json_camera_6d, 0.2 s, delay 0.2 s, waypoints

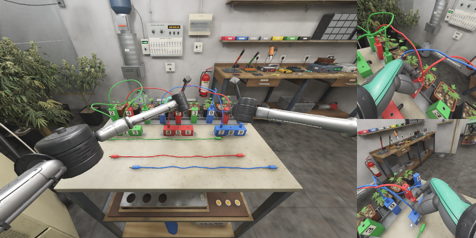R 243 -29 566, -25 16 96, 94 -20 28, 2, tips 15 34 124, 16 58 126, 7 45 63, -10 43 56, -22 42 51. L -3 -73 665, 38 18 91, 86 29 -42, 1, tips 15 -36 125, 19 -59 127, 7 -46 61, -10 -43 55, -23 -42 50. Base. Head 0 28. Camera 451, 0 -81 -58
{"right": {"position": [0.243, -0.029, 0.566], "rotation": [-0.234, -0.967, 0.104, 0.941, -0.198, 0.276], "gripper": 0.002, "thumb": [0.015, 0.034, 0.124], "index": [0.016, 0.058, 0.126], "middle": [0.007, 0.045, 0.063], "ring": [-0.010, 0.043, 0.056], "little": [-0.022, 0.042, 0.051]}, "left": {"position": [-0.003, -0.073, 0.665], "rotation": [0.333, -0.942, 0.044, 0.863, 0.286, -0.416], "gripper": 0.001, "thumb": [0.015, -0.036, 0.125], "index": [0.019, -0.059, 0.127], "middle": [0.007, -0.046, 0.061], "ring": [-0.010, -0.043, 0.055], "little": [-0.023, -0.042, 0.050]}, "base": [0.000, 0.000, 0.000], "head": [-0.001, 0.492]}

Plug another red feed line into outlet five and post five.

{"right": {"position": [0.243, -0.029, 0.567], "rotation": [-0.233, -0.966, 0.111, 0.941, -0.195, 0.278], "gripper": 0.000, "thumb": [0.017, 0.047, 0.120], "index": [0.018, 0.045, 0.120], "middle": [0.007, 0.045, 0.063], "ring": [-0.010, 0.041, 0.057], "little": [-0.021, 0.041, 0.052]}, "left": {"position": [-0.003, -0.073, 0.665], "rotation": [0.332, -0.942, 0.047, 0.863, 0.283, -0.418], "gripper": 0.009, "thumb": [0.014, -0.027, 0.125], "index": [0.015, -0.066, 0.126], "middle": [0.007, -0.044, 0.074], "ring": [-0.010, -0.041, 0.063], "little": [-0.021, -0.039, 0.059]}, "base": [0.000, 0.001, 0.000], "head": [-0.001, 0.492]}
